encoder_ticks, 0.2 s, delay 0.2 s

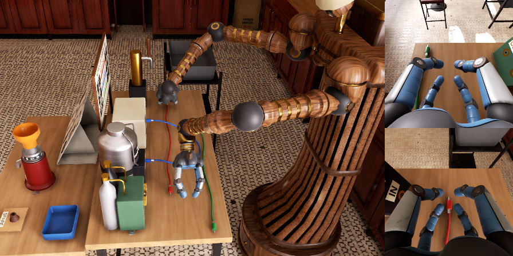R joints 37 92 -122 85 63 -98 -81, 739 -471 62, -1 -77 -64, -71 46 -54, 44, tips 0 -32 179, 32 -1 179, 0 32 179, -32 0 179. L joints 27 100 -127 97 77 -99 -66, 678 350 83, 0 76 -64, 71 45 53, 45, tips 0 32 179, 32 0 179, 0 -32 179, -32 0 179. Torso joints 291. Base. Camera 813 1415 1216, -10 -80 -59, -99 10 4
2465,3092,661,3011,2765,933,1123,44,0,-32,179,32,-1,179,0,32,179,-32,0,179,2354,3180,601,3147,2926,926,1299,45,0,32,179,32,0,179,0,-32,179,-32,0,179,291,0,0,2048

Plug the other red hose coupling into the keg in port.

2465,3092,661,3011,2766,932,1123,44,0,-32,179,32,0,180,0,31,179,-32,0,179,2246,3134,622,2989,2935,905,1247,45,0,31,179,32,0,179,0,-32,179,-32,0,179,290,0,0,2048
